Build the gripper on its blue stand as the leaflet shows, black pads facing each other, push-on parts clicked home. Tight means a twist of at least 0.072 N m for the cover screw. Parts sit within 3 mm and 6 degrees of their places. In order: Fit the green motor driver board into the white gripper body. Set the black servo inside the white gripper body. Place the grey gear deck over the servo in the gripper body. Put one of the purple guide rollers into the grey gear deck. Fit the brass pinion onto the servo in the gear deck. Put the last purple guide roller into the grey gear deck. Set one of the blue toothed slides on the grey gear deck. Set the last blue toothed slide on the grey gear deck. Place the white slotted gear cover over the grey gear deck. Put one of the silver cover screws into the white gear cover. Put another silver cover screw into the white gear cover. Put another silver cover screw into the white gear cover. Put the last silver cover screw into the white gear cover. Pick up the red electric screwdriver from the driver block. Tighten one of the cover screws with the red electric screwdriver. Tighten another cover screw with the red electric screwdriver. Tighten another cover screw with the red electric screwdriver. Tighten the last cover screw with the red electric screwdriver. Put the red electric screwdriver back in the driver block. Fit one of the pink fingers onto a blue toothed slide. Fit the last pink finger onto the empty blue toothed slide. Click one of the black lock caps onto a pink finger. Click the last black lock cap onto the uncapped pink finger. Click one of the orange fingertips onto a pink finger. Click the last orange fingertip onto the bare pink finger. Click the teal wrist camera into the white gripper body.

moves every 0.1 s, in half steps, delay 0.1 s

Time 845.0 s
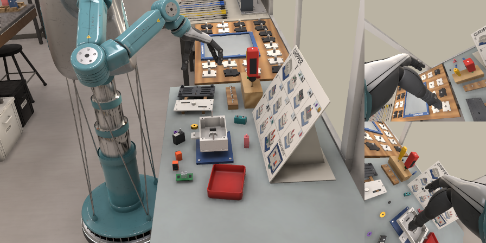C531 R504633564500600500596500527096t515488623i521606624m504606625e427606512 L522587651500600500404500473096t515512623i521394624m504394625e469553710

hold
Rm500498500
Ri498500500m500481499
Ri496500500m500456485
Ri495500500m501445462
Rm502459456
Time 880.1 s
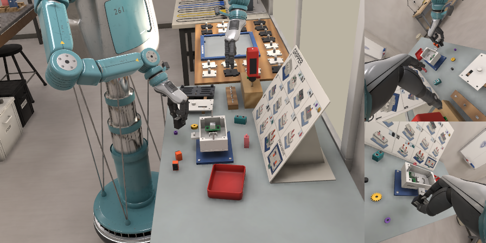C531 R484672548500600500580501439007t515531624i515562626m507545565e404609521 L533647601500600500526500596096t515512623i521394624m504394625e532586693

R550452472500462500500e515450473
R554460473502462499500e519456481
R560470471502464499500e526464488
R563480472500464500500e532468494
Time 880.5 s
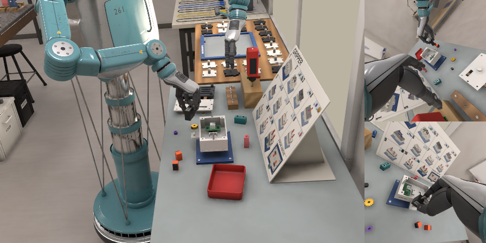C531 R494663542499600500593501464007t515531624i515562626m507545565e408600517 L533647601500600500526500596096t515512623i521394624m504394625e532586693

R562494477500464500500
R559506480499466498500
R541526485499472498500
R523544493499480498500
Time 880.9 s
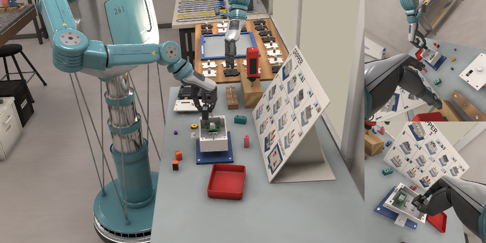C531 R507662537500600500599500489007t515531624i515562626m507545565e416597518 L533647601500600500526500596096t515512623i521394624m504394625e532586693

R510558497500488500500
R502560499
R498552501
R498538501
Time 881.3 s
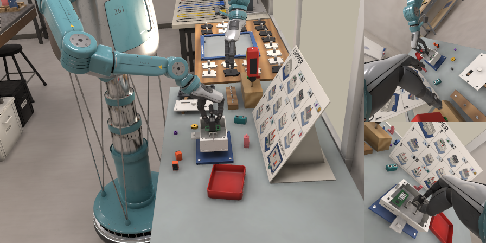C531 R509674537499600500600501497007t515531624i515562626m507545565e419601522 L533647601500600500526500596096t515512623i521394624m504394625e532586693

R500520500
hold
hold
hold
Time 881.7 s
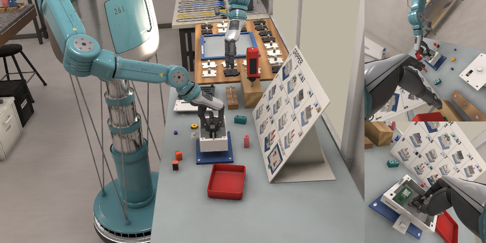C531 R509678537499600500600501496007t515531624i515562626m507545565e419603523 L533647601500600500526500596096t515512623i521394624m504394625e532586693

R500502500499502496500
R500502500498502494500
R500504500
R500506500
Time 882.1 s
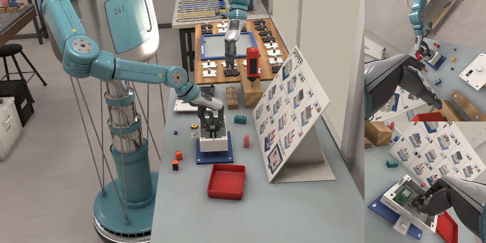C531 R509679537502600499600498496007t515531624i515562626m507545565e418604523 L533647601500600500526500596096t515512623i521394624m504394625e532586693

R500506500
R500506500
hold
R500504500
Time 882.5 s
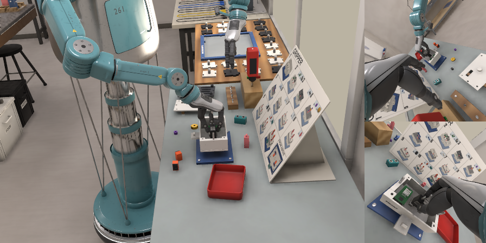C531 R509680536502600499600498496007t515531624i515562626m507545565e418604523 L533647601500600500526500596096t515512623i521394624m504394625e532586693

hold
hold
hold
R500494500
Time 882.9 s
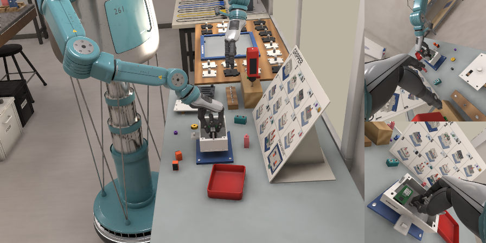C531 R509680536502600499600498496007t515531624i515562626m507545565e418605524 L533647601500600500526500596096t515512623i521394624m504394625e532586693

R500488500
R500488500
hold
hold
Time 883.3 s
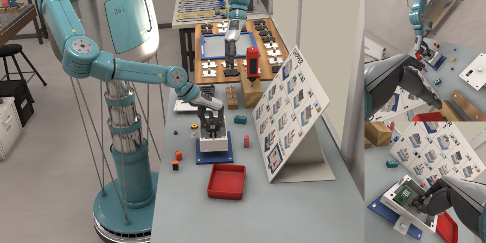C531 R509678537502600499600498496007t515531624i515562626m507545565e418604523 L533647601500600500526500596096t515512623i521394624m504394625e532586693

hold
R499502498
R501502498499500498500
R499504498
R500504500
R500504500
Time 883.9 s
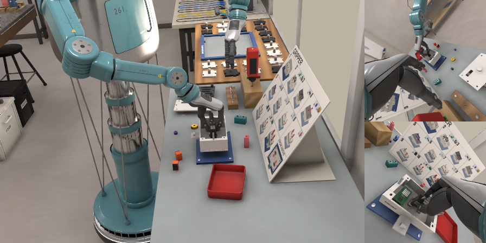C531 R509679536503600499600497496007t515531624i515562626m507545565e418604523 L533647601500600500526500596096t515512623i521394624m504394625e532586693

R500504500
R500504500
R501504502
hold
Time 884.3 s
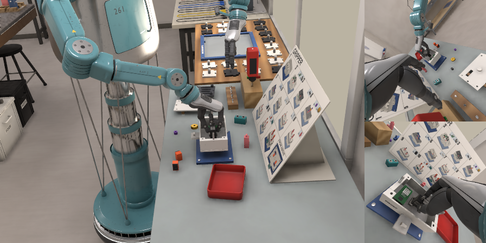C531 R509680536503600499600497496007t515531624i515562626m507545565e418605524 L533647601500600500526500596096t515512623i521394624m504394625e532586693

hold
hold
R499494498e503490495
R499486498
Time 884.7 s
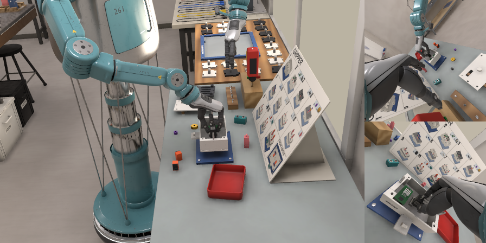C531 R509680536503600499600497496007t515531624i515562626m507545565e418605524 L533647601500600500526500596096t515512623i521394624m504394625e532586693

hold
R500496500
hold
hold
R500500500498500501500
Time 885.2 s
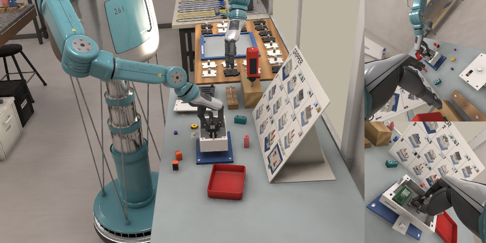C531 R509678536503600499600497496007t515531624i515562626m507545565e418603523 L533647601500600500526500596096t515512623i521394624m504394625e532586693

R501502502499500502500
R501504502
R500504500
R500506500
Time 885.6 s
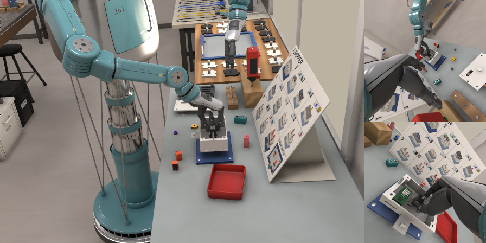C531 R509679536502600498600498496007t515531624i515562626m507545565e419603523 L533647601500600500526500596096t515512623i521394624m504394625e532586693

R500506500
R500504500
R500504500
hold
